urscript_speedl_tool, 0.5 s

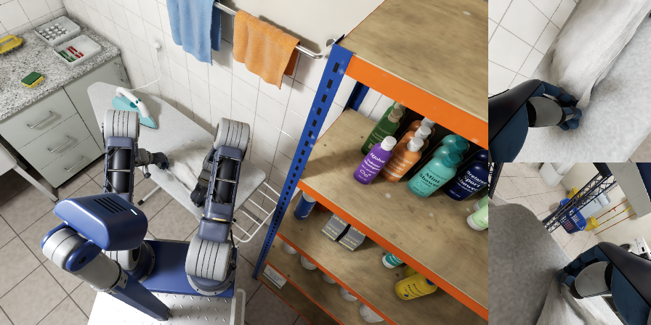R -123 1215 563, 0 100 0, -60 0 -80, 0, tips 15 39 101, 14 49 104, 4 36 104, -10 38 102. L -316 1214 741, 1 100 0, -75 1 -66, 0, tips 15 -43 104, 21 -52 105, 4 -30 101, -11 -39 102. Camera 2106, 5 84 54, 100 -6 0

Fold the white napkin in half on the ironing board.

speedl(in_tool([0.001, 0.000, -0.005, 0.00, 0.00, 0.00]), a=5) # right
rq_move(255) # right
set_thumb([0.000, 0.002, -0.001]) # right
set_index([0.000, 0.000, 0.000]) # right
set_middle([0.000, 0.000, 0.000]) # right
set_ring([0.000, 0.000, 0.000]) # right
speedl(in_tool([0.001, 0.000, -0.005, 0.00, 0.00, 0.00]), a=5) # left
rq_move(255) # left
set_thumb([0.000, 0.000, 0.000]) # left
set_index([0.000, 0.002, 0.000]) # left
set_middle([0.000, 0.000, 0.000]) # left
set_ring([0.000, 0.000, 0.000]) # left
